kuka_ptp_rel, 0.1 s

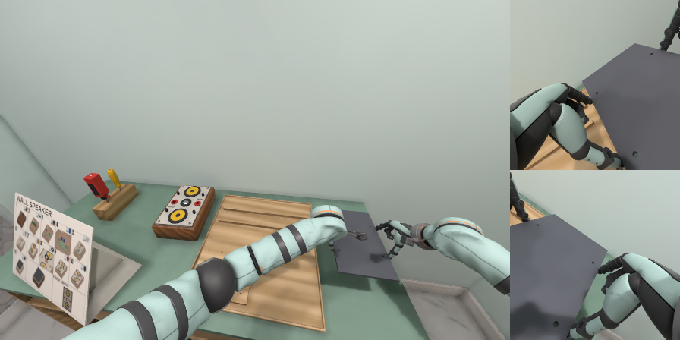R joints 31 65 -29 97 75 -60 54, 539 -339 140, 2 26 -97, 100 -4 1, 59, tips 10 -9 102, 13 90 103, 5 36 62. L joints 62 -8 -43 61 33 -84 91, 542 -177 139, 1 -25 -97, -100 1 -1, 59, tips 11 9 102, 13 -89 104, 5 -36 63. Torso joints 273. Base. Head 9 29. Camera 133 3 660, 82 14 -56, 15 -99 -2

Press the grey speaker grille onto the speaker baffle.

R: PTP_REL {A1 0.02, A2 0.06, A3 0.00, A4 -0.21, A5 0.38, A6 0.07, A7 -0.46}
R: GRIP(44.3)
R: SET_thumb({thumb_x -1.6, thumb_y 0.3, thumb_z -0.5})
L: PTP_REL {A1 0.12, A2 -0.16, A3 -0.04, A4 -0.25, A5 -0.07, A6 0.04, A7 0.05}
L: GRIP(44.1)
L: SET_thumb({thumb_x 2.2, thumb_y -0.3, thumb_z 0.7})
L: SET_index({index_x 0.0, index_y 1.1, index_z 0.3})
SET_base({forward 2.8, left 23.9, turn_left -0.05})
